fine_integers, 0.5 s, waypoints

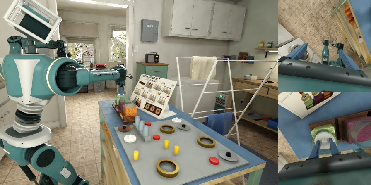R 605 -137 127, 0 0 -100, -65 -76 0, 29. L 352 221 288, 0 0 -100, 0 -100 0, 110. Base. Camera -434 -868 469, 85 46 -25, 48 -88 3
60468,-13711,12706,-29498,10786,17,2944,35229,22124,28755,31410,-3,0,11000,0,0,0

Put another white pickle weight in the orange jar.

59932,-14126,15529,-29502,10787,32,2947,35220,22127,28773,31410,-2,1,11000,-3,-10,-1
